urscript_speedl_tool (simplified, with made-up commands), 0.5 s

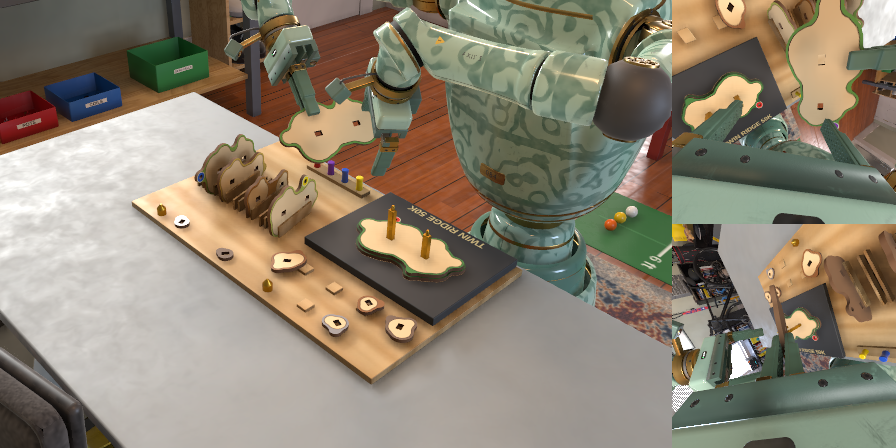R -26 529 1107, 37 67 -65, -34 74 57, 5. L 75 540 1042, -14 88 45, -12 -47 88, 110. Base. Camera 755, 2 56 83, 100 -3 0

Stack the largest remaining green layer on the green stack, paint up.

right: speedl(in_tool([-0.002, -0.003, 0.000, 0.04, -0.01, 0.02]), a=5)
right: rq_move(255)
left: speedl(in_tool([0.054, 0.076, -0.038, -0.35, 0.24, -0.70]), a=5)
left: rq_move(0)
set_base([0.000, 0.000, 0.000])
